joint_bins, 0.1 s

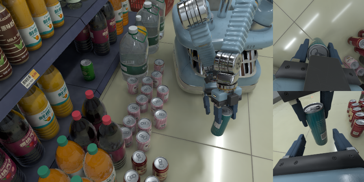R joints 5 70 4 128 4 -91 -24, 547 -127 234, 95 0 -31, 0 -100 0, 78. L joints -51 78 -32 68 -1 40 60, 604 -123 265, 32 11 -94, 34 -94 0, 53. Torso joints 78. Camera 1128 -431 950, -70 -3 -71, -2 100 -3

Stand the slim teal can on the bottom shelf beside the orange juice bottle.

128 129 127 119 128 135 128 211 128 128 128 128 128 128 128 130 128
